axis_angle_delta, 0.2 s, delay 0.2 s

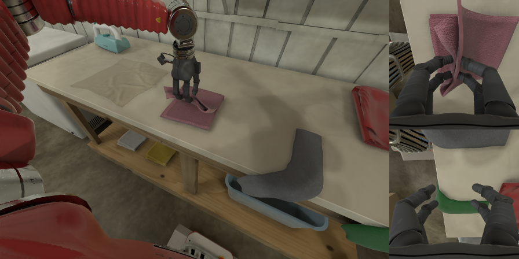R 459 -300 157, 0 0 -100, 100 0 0, 70, tips 18 -43 147, 18 43 147, -18 43 147, -18 -43 147. L 515 271 93, 7 1 -100, 100 6 7, 2, tips 18 11 144, 18 -8 143, -18 -10 144, -18 9 144. Camera 110 36 439, 59 30 -75, 46 -89 0

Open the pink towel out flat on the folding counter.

right gripper: 7.0; thumb: 0.0 0.0 0.0; index: 0.0 0.0 0.0; middle: 0.0 0.0 0.0; ring: 0.0 0.0 0.0
left position: -0.8 0.0 -2.9; rotation: -0.07 1.00 0.01 6.0; gripper: 0.0; thumb: 0.0 -2.5 -1.4; index: 0.0 3.3 -2.3; middle: 0.0 3.7 -2.4; ring: 0.0 -3.6 -2.5
